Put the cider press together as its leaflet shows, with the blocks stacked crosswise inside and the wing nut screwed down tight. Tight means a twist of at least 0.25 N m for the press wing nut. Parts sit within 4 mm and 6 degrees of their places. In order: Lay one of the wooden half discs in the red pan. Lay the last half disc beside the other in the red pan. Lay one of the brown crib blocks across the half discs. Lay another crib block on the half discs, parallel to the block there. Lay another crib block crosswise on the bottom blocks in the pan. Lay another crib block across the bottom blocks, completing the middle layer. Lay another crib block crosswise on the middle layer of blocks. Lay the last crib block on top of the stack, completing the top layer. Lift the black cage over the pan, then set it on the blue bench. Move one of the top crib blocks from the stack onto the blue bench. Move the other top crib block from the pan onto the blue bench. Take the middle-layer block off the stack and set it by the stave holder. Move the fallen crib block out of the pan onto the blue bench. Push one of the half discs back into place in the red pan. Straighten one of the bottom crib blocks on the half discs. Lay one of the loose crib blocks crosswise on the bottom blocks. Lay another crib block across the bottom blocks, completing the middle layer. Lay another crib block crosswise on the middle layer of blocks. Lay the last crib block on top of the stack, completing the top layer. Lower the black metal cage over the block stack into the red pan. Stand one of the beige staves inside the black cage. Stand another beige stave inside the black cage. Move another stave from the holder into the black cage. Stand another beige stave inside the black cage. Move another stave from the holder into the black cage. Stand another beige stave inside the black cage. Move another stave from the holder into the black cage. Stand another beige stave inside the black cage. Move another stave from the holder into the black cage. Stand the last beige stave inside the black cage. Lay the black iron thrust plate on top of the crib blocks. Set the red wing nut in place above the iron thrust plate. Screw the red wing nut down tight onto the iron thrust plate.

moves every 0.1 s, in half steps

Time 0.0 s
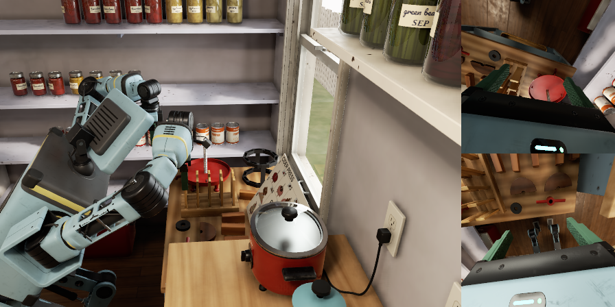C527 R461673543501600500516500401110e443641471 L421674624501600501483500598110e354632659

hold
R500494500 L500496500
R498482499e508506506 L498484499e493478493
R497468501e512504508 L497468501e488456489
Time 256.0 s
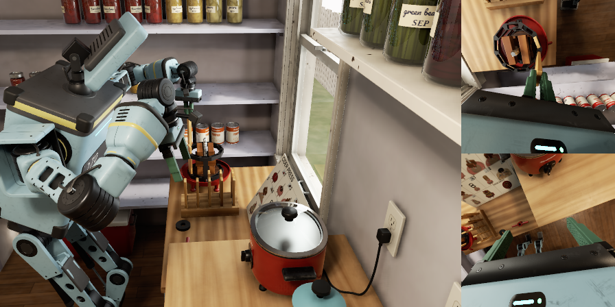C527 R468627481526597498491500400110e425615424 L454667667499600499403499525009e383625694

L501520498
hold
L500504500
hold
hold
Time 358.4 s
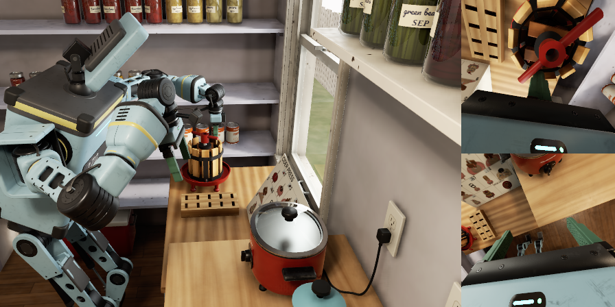C527 R469627481526597498491500400110e425615424 L483690656500600500494500600000e412630687

L408502442
L390502493
L402504551
L437502590
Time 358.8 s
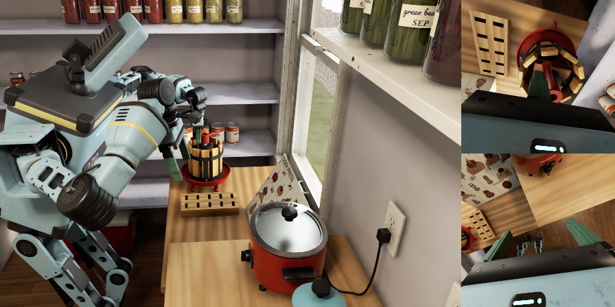C527 R468627481526597498491500400110e425615424 L463690654501600500494500600000e396626692

L492502607
L544502600
L588502563
L610502513
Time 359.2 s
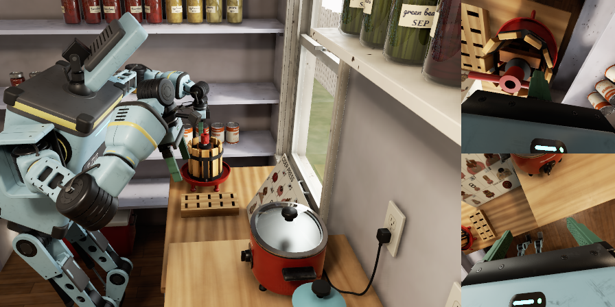C527 R468627481526597498491500400110e425615424 L470690673500600500494500600000e395626692

L601502455
L569502412e579516473
L513502390
L460500397
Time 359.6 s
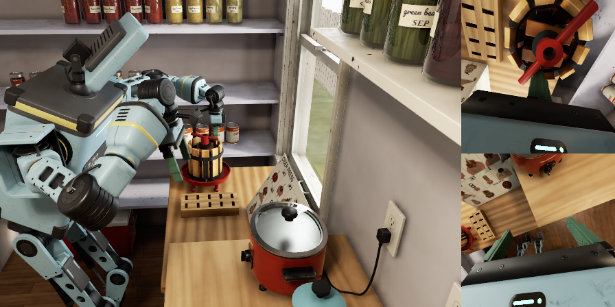C527 R469627481526597498491500400110e425615424 L484691657500600500494500600000e412630687

L410502435
L391504485
L398504543
L430502586
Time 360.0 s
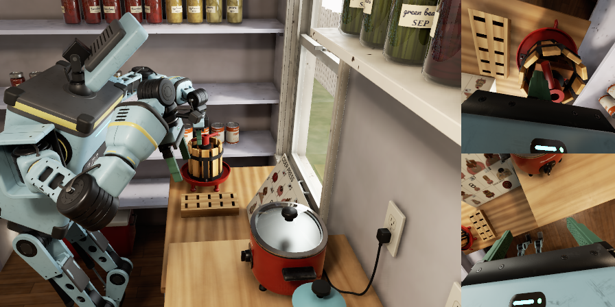C527 R468627481526597498491500400110e425615424 L464691653501600500494500600000e397627692

L484502607
L538502604
L584502569
L607502520
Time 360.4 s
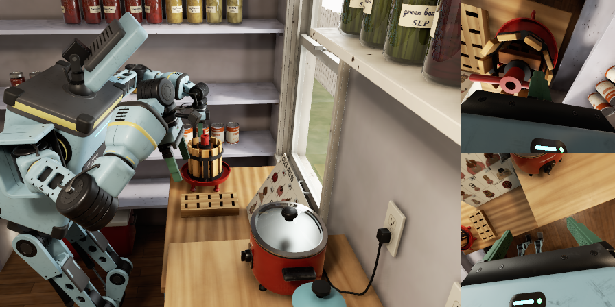C527 R468627481526597498491500400110e425615424 L469692673500600500494500600000e395626692

L603502460e598526473
L574502416e586516471
L520500393
L467502395
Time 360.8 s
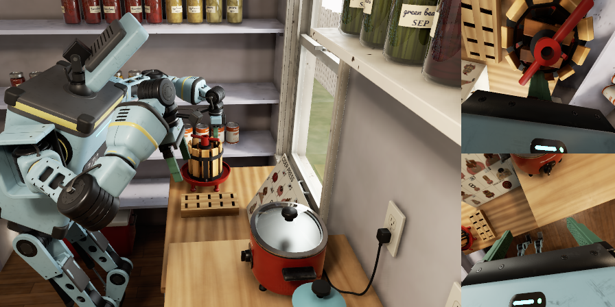C527 R469627481526597498491500400110e425615424 L484692658500600500494500600000e412630687

L416502431
L392504477
L396502536
L421502574
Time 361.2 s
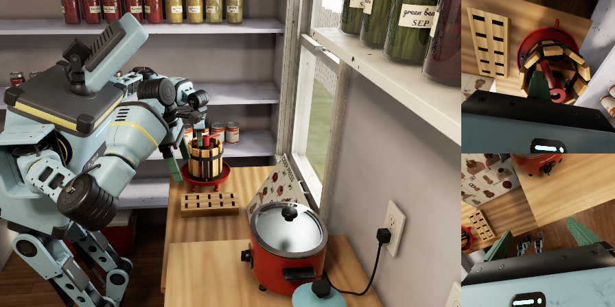C527 R468627481526597498491500400110e425615424 L464693652501600500494500600000e398627692

L458502583
L491502567
L504500537
hold
